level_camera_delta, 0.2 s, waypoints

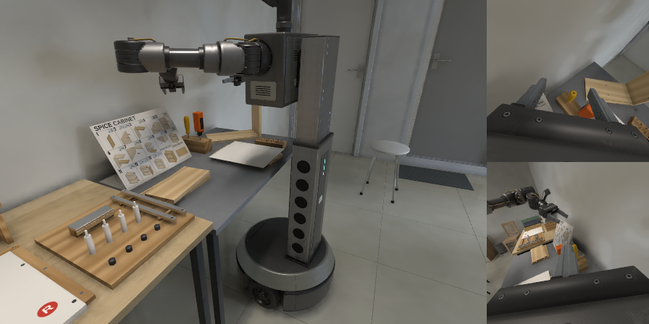R -117 181 1625, -74 10 -67, -67 1 74, 0. L -361 195 1366, -16 58 80, 98 0 19, 80. Base. Camera 1279, -1 40 91, 100 3 0

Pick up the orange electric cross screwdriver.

R501500500500500500501 L501500500500500500500 B500500538
